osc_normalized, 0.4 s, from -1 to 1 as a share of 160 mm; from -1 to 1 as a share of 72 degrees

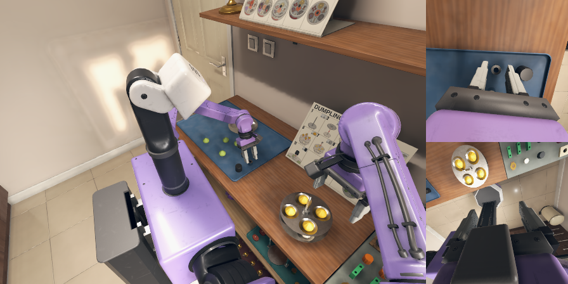R 369 -209 397, 0 0 -100, 0 -100 0, 94. L 459 284 48, 1 -31 -95, -100 -2 0, 40. Base. Camera 22 -379 863, 27 71 -66, 90 -43 -10

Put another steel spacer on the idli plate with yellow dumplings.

[0.000, 0.000, 0.000, 0.000, 0.000, 0.000, -1.00, 0.001, 0.002, -0.111, 0.000, 0.000, 0.000, 0.15, 0.000, 0.000, 0.000]
